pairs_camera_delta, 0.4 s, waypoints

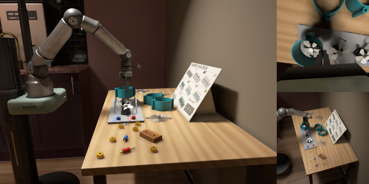R -75 -18 1254, 2 97 22, 31 21 -93, 3. Camera 374, -2 -97 -23

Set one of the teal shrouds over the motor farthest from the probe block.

position x=+0 y=+32 z=+7 rotation rx=+0.1 ry=+0.0 rz=-0.1 grip=-3
